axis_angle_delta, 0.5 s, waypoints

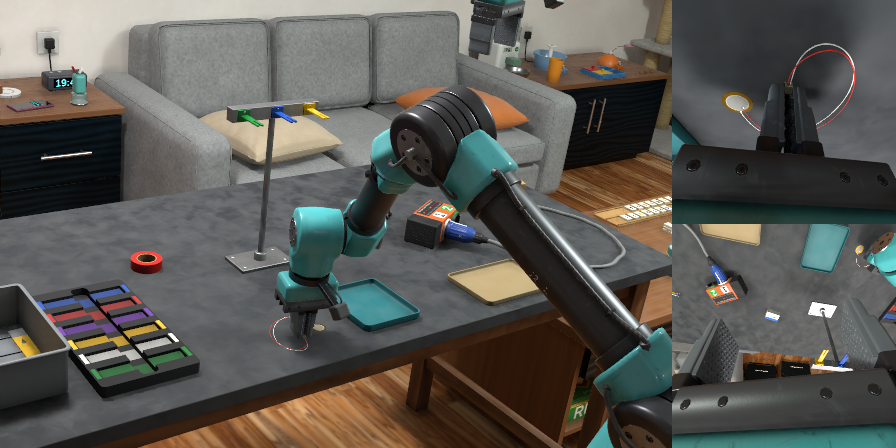R 532 -233 513, 0 0 -100, 0 100 0, 94. L 676 54 15, 7 -4 -100, 55 83 0, 5. Camera -107 1308 862, 46 -79 -40, -83 -54 11

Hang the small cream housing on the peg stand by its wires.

left position: 4.0 -5.0 13.3; rotation: 0.13 -0.96 0.23 27.8; gripper: 0.0
